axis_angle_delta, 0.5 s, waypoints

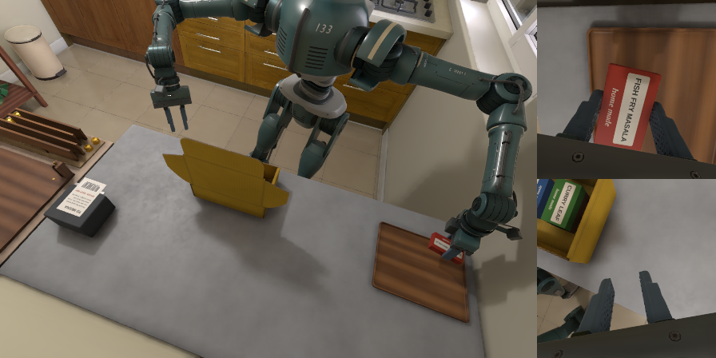R 488 -187 146, 23 35 -91, 83 -55 0, 30. L 242 684 78, -1 18 -98, 99 10 1, 53. Base. Camera 804 383 762, -47 -30 -83, -63 77 8

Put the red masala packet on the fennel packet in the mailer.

right position: 0.0 0.0 0.0
left position: 3.1 -9.7 4.1; rotation: -0.01 0.01 -1.00 15.8; gripper: 5.1
base: 0.0 0.0 0.0
